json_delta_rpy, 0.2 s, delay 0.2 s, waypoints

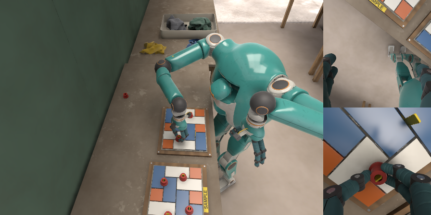R 426 35 54, 1 1 -100, -29 96 1, 16, tips 0 -17 145, 12 14 146, -12 18 147. L 322 346 284, 0 0 -100, 0 -100 0, 126, tips 0 75 145, 12 -74 147, -12 -74 147. Base. Camera 782 627 995, -29 -63 -72, -89 46 -5

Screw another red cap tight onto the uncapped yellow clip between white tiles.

{"right": {"position": {"x": -1.0, "y": 0.5, "z": -0.7}, "rotation": {"roll": 0.0, "pitch": 0.9, "yaw": -50.5}, "grip": 0.01, "thumb": {"thumb_x": 0.0, "thumb_y": 17.1, "thumb_z": -7.2}, "index": {"index_x": 0.0, "index_y": -13.2, "index_z": -5.2}, "middle": {"middle_x": 0.0, "middle_y": -17.2, "middle_z": -6.1}}, "left": {"position": {"x": 0.3, "y": -0.4, "z": 0.6}}, "base": {"forward": 0.0, "left": 0.2, "turn_left": 0.0}}
